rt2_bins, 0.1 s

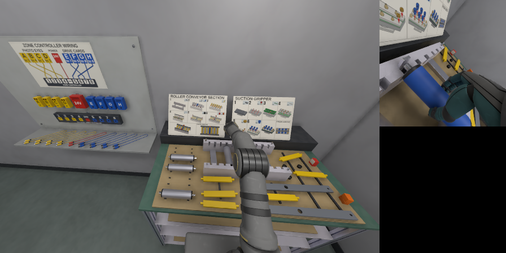R 583 -133 110, -3 -1 -100, -3 -100 1, 36, tips 13 15 105, 18 63 105, 4 64 105. Base. Camera 28 164 715, 80 5 -60, 6 -100 0

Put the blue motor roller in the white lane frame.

0 128 128 126 128 128 128 188 128 128 128 128 128 128 128 128 128 128 128 128
